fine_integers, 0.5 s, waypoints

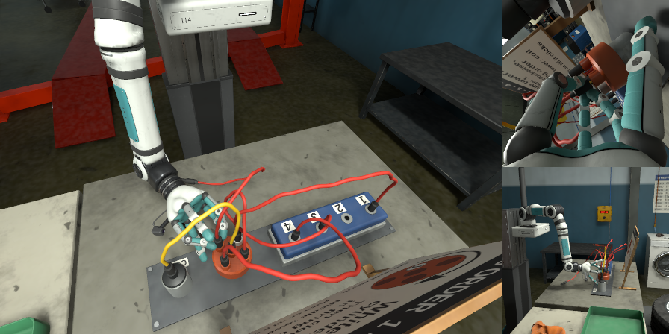R 684 -135 120, 89 40 -22, -42 91 -1, 12, tips 0 -15 146, 99 -32 140, 3 11 144, -10 11 145, -90 -29 145. Base. Camera 930 -163 637, -61 26 -75, 36 93 2
68399,-13458,12023,-3902,17645,2979,1202,0,-1536,14620,9915,-3240,14049,264,1148,14362,-988,1114,14505,-8966,-2938,14465,0,0,0

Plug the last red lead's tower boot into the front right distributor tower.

68080,-13253,10475,-3866,17883,3045,0,0,1264,12620,10030,-3271,13988,-463,-656,13056,486,-694,13011,-8922,-2944,14465,1,-4,0
